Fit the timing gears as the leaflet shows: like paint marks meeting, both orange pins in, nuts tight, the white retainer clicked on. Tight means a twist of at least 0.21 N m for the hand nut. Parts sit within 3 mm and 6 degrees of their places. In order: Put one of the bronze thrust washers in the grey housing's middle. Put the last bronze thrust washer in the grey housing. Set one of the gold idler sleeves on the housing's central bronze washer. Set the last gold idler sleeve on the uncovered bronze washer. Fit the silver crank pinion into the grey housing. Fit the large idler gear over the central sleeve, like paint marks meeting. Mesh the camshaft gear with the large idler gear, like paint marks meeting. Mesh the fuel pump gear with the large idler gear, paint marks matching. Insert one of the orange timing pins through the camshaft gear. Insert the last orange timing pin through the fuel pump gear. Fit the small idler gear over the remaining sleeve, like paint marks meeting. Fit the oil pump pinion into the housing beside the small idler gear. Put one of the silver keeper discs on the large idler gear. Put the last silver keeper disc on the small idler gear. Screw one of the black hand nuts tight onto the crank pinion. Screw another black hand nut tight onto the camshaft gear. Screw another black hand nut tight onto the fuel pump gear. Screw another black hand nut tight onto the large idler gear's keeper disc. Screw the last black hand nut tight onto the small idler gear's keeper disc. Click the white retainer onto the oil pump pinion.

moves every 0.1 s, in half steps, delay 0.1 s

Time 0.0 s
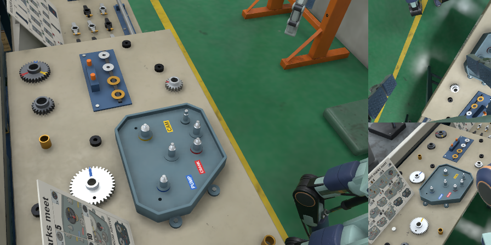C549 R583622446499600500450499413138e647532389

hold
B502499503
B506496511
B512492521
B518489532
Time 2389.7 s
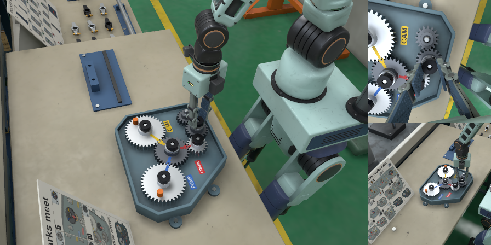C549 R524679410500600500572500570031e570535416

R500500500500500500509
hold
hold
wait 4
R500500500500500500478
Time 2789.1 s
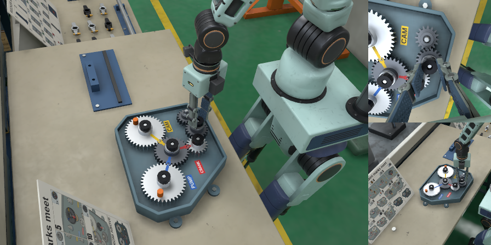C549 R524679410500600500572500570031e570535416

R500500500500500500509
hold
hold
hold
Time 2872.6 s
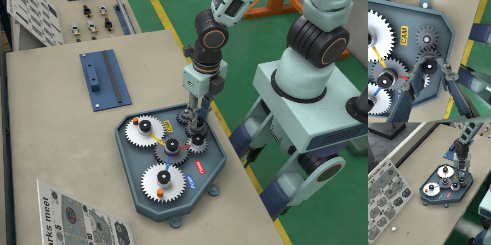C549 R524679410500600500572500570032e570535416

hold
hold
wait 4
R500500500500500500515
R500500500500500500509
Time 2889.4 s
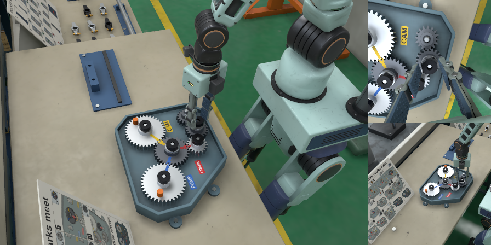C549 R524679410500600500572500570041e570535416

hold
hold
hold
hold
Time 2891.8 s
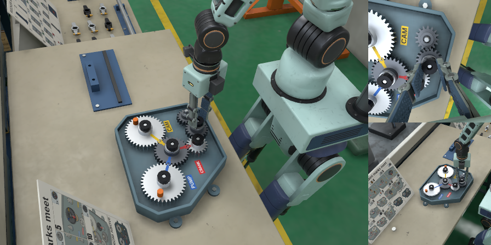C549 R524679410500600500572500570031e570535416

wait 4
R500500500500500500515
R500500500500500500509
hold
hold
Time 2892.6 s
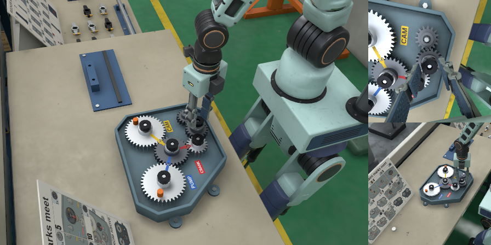C549 R524679410500600500572500570041e570535416

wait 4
R500500500500500500478
hold
hold
hold
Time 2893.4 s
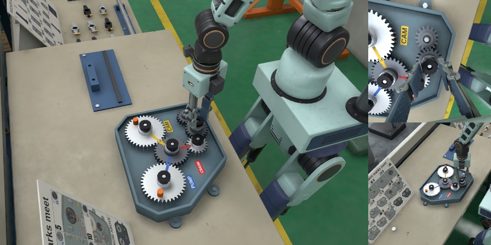C549 R524679410500600500572500570033e570535416

hold
hold
hold
hold
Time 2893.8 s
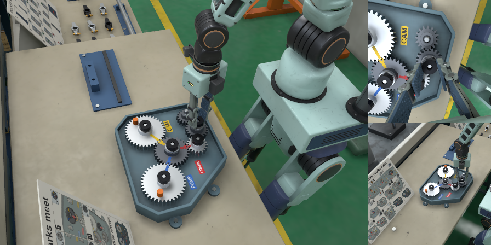C549 R524679410500600500572500570031e570535416

hold
hold
hold
R500500500500500500515
R500500500500500500509
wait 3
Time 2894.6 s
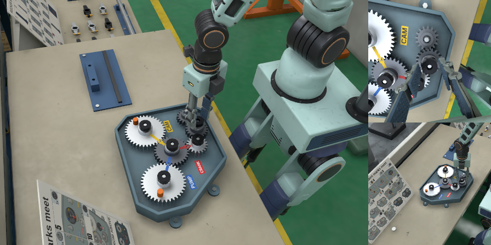C549 R524679410500600500572500570041e570535416

hold
hold
hold
R500500500500500500478
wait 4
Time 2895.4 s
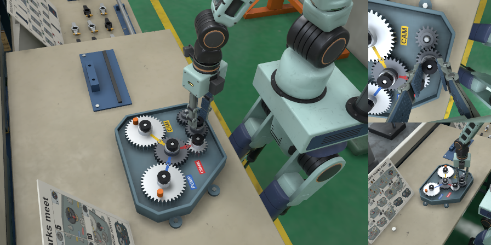C549 R524679410500600500572500570032e570535416

hold
hold
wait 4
R500500500500500500514
R500500500500500500509
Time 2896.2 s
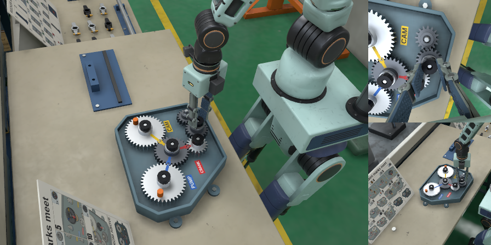C549 R524679410500600500572500570031e570535416

hold
hold
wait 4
R500500500500500500478
hold
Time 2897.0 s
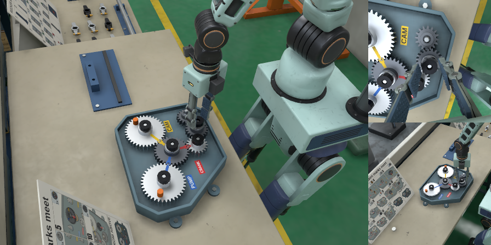C549 R524679410500600500572500570041e570535416

hold
hold
hold
hold
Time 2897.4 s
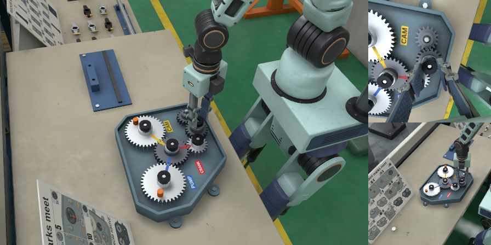C549 R524679410500600500572500570032e570535416

hold
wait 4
R500500500500500500515
R500500500500500500509
hold
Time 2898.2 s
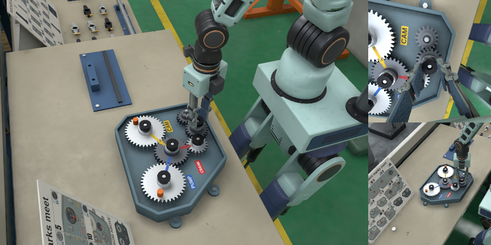C549 R524679410500600500572500570032e570535416

hold
hold
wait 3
R500500500500500500478
hold
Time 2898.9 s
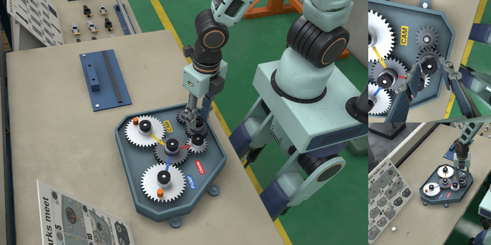C549 R524679410500600500572500570040e570535416

hold
hold
hold
hold
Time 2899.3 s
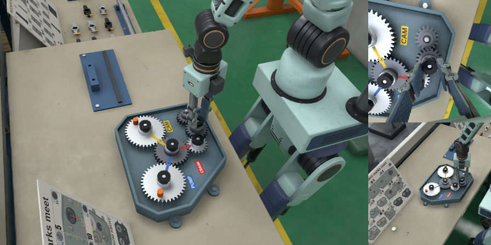C549 R524679410500600500572500570031e570535416

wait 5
R500500500500500500515
R500500500500500500509
hold
hold
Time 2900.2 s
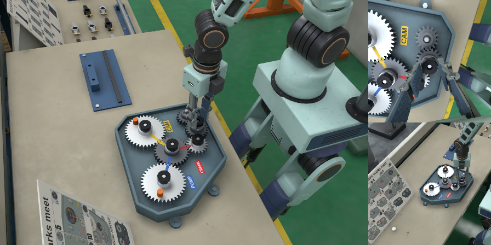C549 R524679410500600500572500570040e570535416

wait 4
R500500500500500500478
hold
hold
hold
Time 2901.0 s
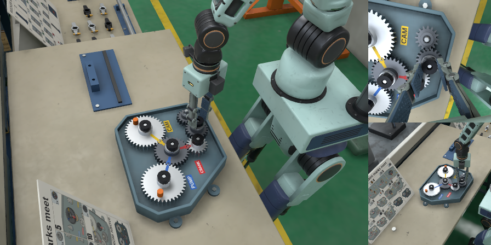C549 R524679410500600500572500570032e570535416

hold
hold
hold
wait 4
R500500500500500500514
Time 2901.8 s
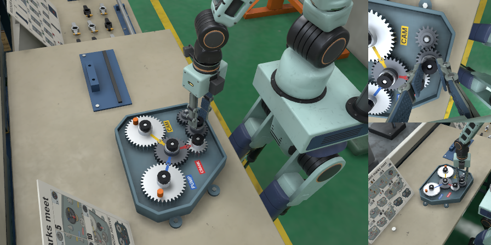C549 R524679410500600500572500570031e570535416

R500500500500500500509
hold
hold
hold
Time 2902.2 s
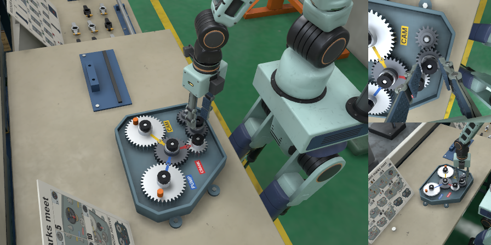C549 R524679410500600500572500570041e570535416

hold
hold
hold
R500500500500500500478
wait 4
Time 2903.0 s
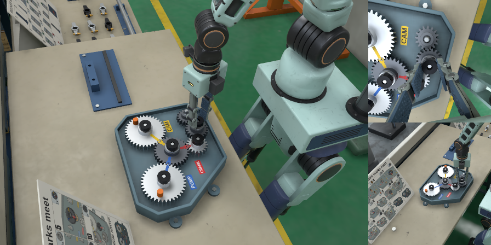C549 R524679410500600500572500570032e570535416

hold
hold
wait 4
R500500500500500500514
R500500500500500500509
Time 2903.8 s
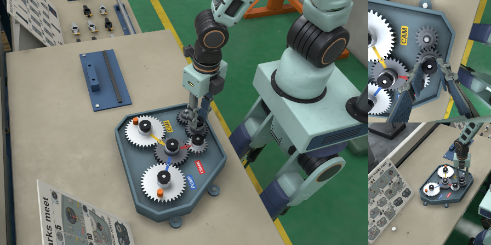C549 R524679410500600500572500570031e570535416

hold
hold
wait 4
R500500500500500500478
hold
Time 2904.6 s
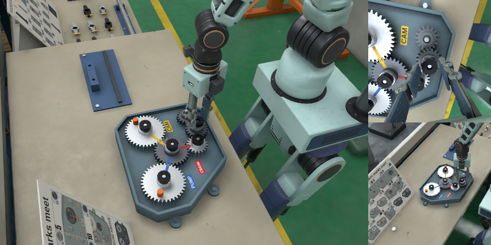C549 R524679410500600500572500570041e570535416

hold
hold
hold
hold
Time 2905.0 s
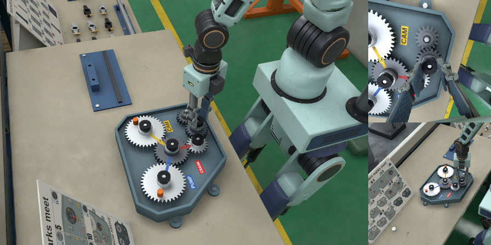C549 R524679410500600500572500570032e570535416

hold
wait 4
R500500500500500500514
R500500500500500500509
hold
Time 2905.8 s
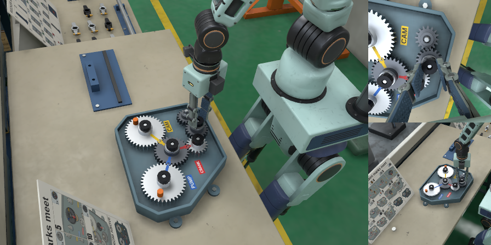C549 R524679410500600500572500570034e570535416

hold
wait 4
R500500500500500500478
hold
hold
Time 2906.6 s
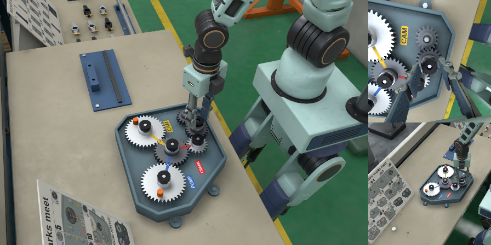C549 R524679410500600500572500570039e570535416

hold
hold
hold
hold
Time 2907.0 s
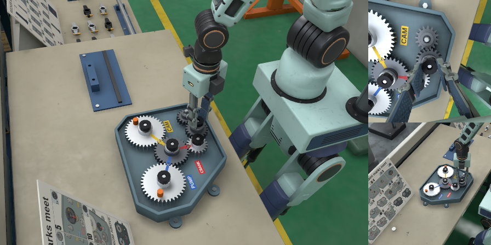C549 R524679410500600500572500570031e570535416

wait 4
R500500500500500500514
R500500500500500500509
hold
hold
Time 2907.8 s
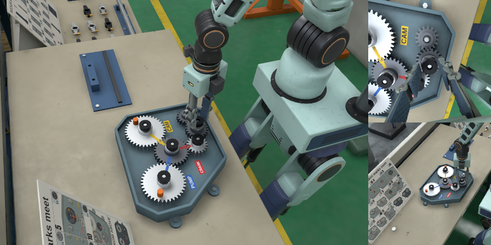C549 R524679410500600500572500570041e570535416

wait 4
R500500500500500500478
hold
hold
hold
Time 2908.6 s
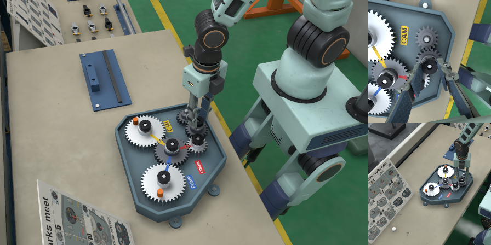C549 R524679410500600500572500570032e570535416

hold
hold
hold
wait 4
R500500500500500500515
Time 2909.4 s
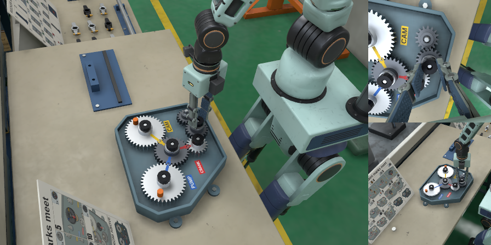C549 R524679410500600500572500570031e570535416

R500500500500500500509
hold
hold
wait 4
R500500500500500500478
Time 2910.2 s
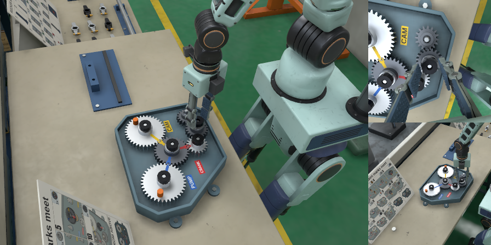C549 R524679410500600500572500570041e570535416

hold
hold
hold
hold
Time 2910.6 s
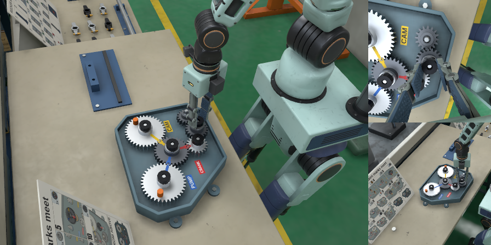C549 R524679410500600500572500570032e570535416

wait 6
R500500500500500500514
R500500500500500500509
hold
hold
hold
hold
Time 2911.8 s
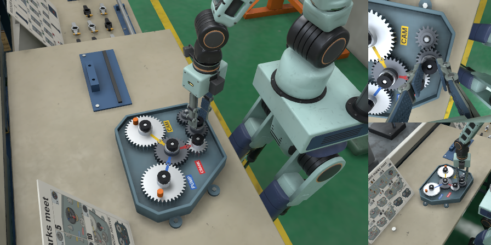C549 R524679410500600500572500570031e570535416

hold
hold
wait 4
R500500500500500500478
hold
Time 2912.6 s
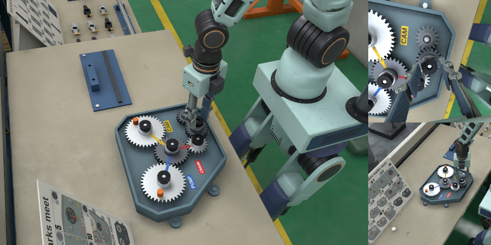C549 R524679410500600500572500570041e570535416

hold
hold
hold
hold
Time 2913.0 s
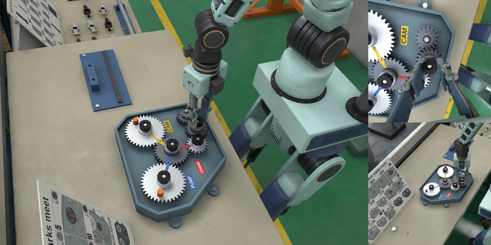C549 R524679410500600500572500570032e570535416

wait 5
R500500500500500500514
R500500500500500500509
hold
hold
hold
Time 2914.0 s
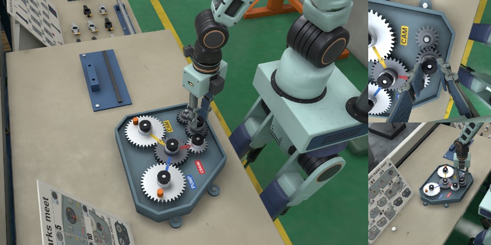C549 R524679410500600500572500570033e570535416

hold
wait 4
R500500500500500500478
hold
hold
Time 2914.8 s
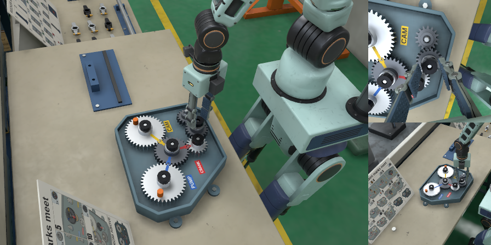C549 R524679410500600500572500570037e570535416

hold
hold
hold
hold
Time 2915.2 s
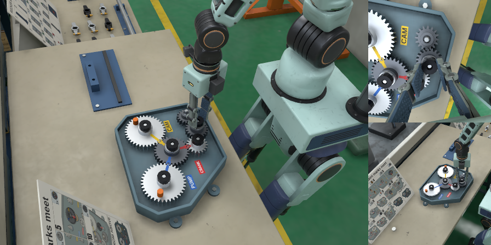C549 R524679410500600500572500570031e570535416

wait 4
R500500500500500500515
R500500500500500500509
hold
hold
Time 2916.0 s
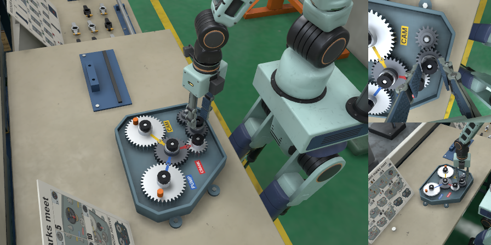C549 R524679410500600500572500570041e570535416

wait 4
R500500500500500500478
hold
hold
hold
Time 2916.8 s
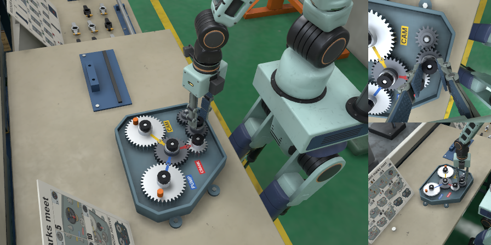C549 R524679410500600500572500570032e570535416

hold
hold
hold
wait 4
R500500500500500500514
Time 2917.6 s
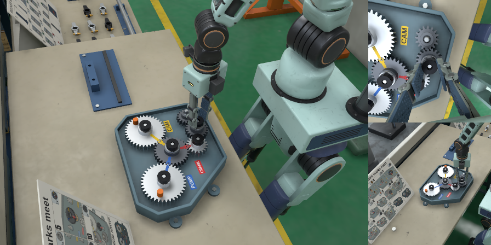C549 R524679410500600500572500570031e570535416

R500500500500500500509
hold
hold
hold
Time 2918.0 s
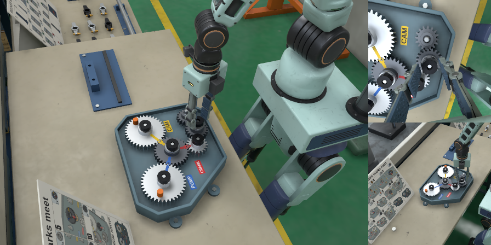C549 R524679410500600500572500570040e570535416

hold
hold
hold
R500500500500500500478
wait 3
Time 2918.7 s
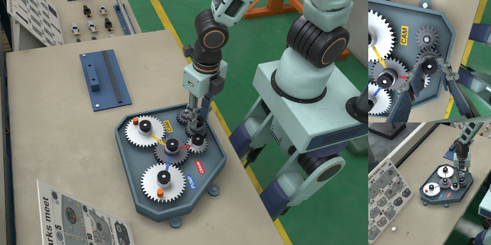C549 R524679410500600500572500570032e570535416

hold
hold
hold
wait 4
R500500500500500500514
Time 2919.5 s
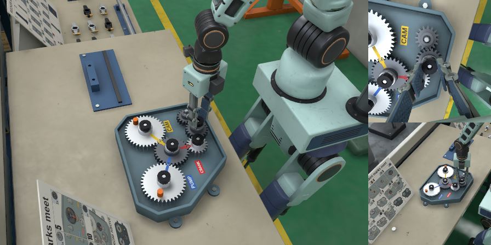C549 R524679410500600500572500570031e570535416

R500500500500500500509
hold
hold
hold
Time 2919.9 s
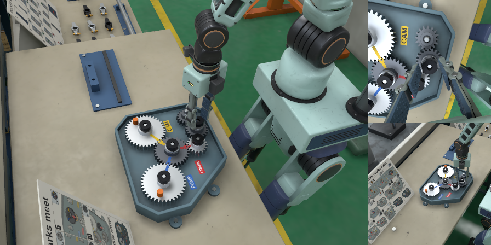C549 R524679410500600500572500570041e570535416

hold
hold
hold
R500500500500500500478
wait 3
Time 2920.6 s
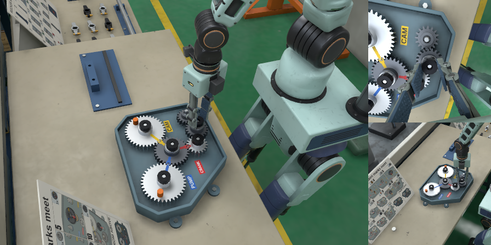C549 R524679410500600500572500570032e570535416

hold
hold
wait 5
R500500500500500500514
R500500500500500500509
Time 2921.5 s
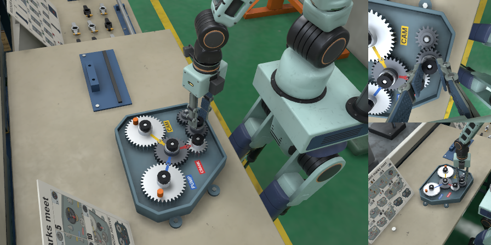C549 R524679410500600500572500570031e570535416

hold
hold
hold
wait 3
R500500500500500500478
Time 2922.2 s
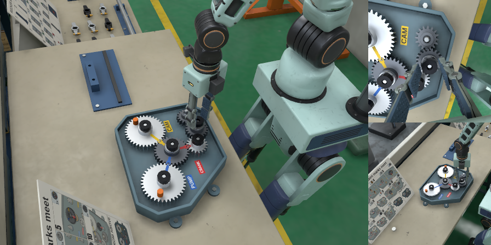C549 R524679410500600500572500570041e570535416

hold
hold
hold
hold
